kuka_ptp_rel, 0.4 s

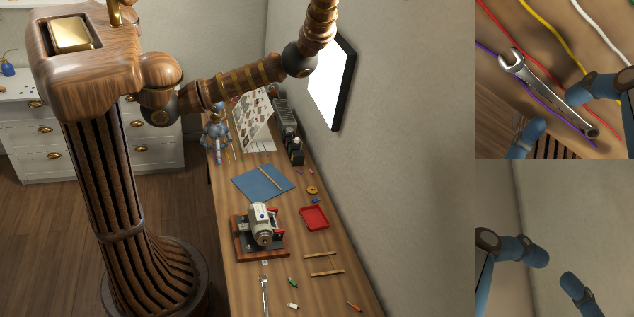R joints 21 107 33 85 -30 -56 -134, 484 -840 2135, 42 -81 41, 91 41 -10, 25, tips 0 -22 163, 144 0 160, 0 22 163, -146 -1 157. L joints -99 -42 64 110 -143 89 24, 494 267 840, 0 0 -100, 95 -30 0, 38, tips 0 29 163, 146 0 157, 0 -29 163, -144 0 160. Torso joints 530. Base. Camera -172 -1262 2166, 36 68 -64, 89 -45 2

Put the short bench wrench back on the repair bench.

R: PTP_REL {A1 0.01, A2 0.07, A3 -0.01, A4 -0.04, A5 -0.02, A6 -0.02, A7 0.01}
R: GRIP(25.4)
L: PTP_REL {A1 4.43, A2 -2.33, A3 -1.05, A4 6.64, A5 1.56, A6 3.29, A7 0.45}
L: GRIP(56.0)
L: SET_thumb({thumb_x 0.0, thumb_y 8.1, thumb_z 7.1})
L: SET_middle({middle_x 0.0, middle_y -9.8, middle_z 8.0})
